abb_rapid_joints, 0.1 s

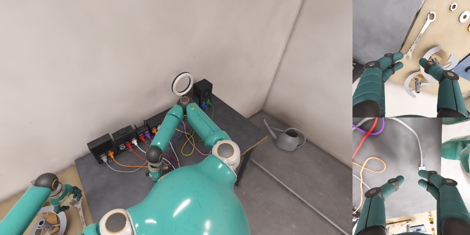R joints 111 35 -81 133 86 -75 -45, 251 29 86, -3 13 -99, -98 20 5, 29, tips 0 -24 145, 12 23 147, -12 22 147. L joints 102 113 -84 129 96 -76 -25, 374 398 143, 11 5 -99, -43 90 0, 33, tips 0 26 145, 12 -25 146, -12 -25 146. Torso joints 429. Base. Camera -178 130 994, 60 -35 -72, -56 -83 -6
T_ROB_R: MoveAbsJ [110.7,34.5,-81.3,133.3,85.9,-74.9,-45.0], vmax, fine, tool0;
T_ROB_R: g_MoveTo 29.3;
T_ROB_R: Set_thumb [0.0,-23.8,145.2];
T_ROB_R: Set_index [11.5,22.8,146.8];
T_ROB_R: Set_middle [-11.5,22.4,146.9];
T_ROB_L: MoveAbsJ [102.0,112.6,-83.9,129.2,96.0,-75.6,-25.2], vmax, fine, tool0;
T_ROB_L: g_MoveTo 33.1;
T_ROB_L: Set_thumb [0.0,25.5,144.9];
T_ROB_L: Set_index [11.5,-24.5,146.5];
T_ROB_L: Set_middle [-11.5,-24.8,146.3];
Set_torso [429.3];
Set_base [0.0,0.0,0.0];

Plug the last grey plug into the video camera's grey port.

T_ROB_R: MoveAbsJ [111.0,29.7,-82.2,133.2,84.2,-74.7,-43.5], vmax, fine, tool0;
T_ROB_R: g_MoveTo 29.5;
T_ROB_R: Set_thumb [0.0,-23.9,145.2];
T_ROB_R: Set_index [11.5,22.0,146.7];
T_ROB_R: Set_middle [-11.5,22.5,146.9];
T_ROB_L: MoveAbsJ [101.9,112.5,-84.0,129.2,96.0,-75.5,-25.1], vmax, fine, tool0;
T_ROB_L: g_MoveTo 32.8;
T_ROB_L: Set_thumb [0.0,24.9,144.9];
T_ROB_L: Set_index [11.5,-24.4,146.4];
T_ROB_L: Set_middle [-11.5,-24.3,146.2];
Set_base [0.0,-0.2,0.0];
